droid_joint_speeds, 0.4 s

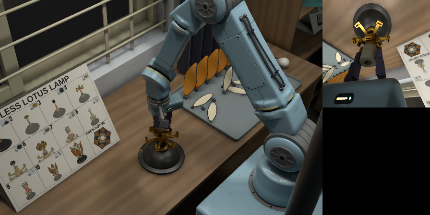R joints -7 34 2 125 -9 24 28, 467 60 172, 0 0 -100, 39 92 0, 32. Torso joints 532. Base. Camera -205 781 1139, 50 -54 -67, -73 -69 2

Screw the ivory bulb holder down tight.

[-0.38, 0.04, -0.54, -0.05, 0.75, 0.07, 1.27, 1.00, 0.000, 0.000, 0.000, 0.000]
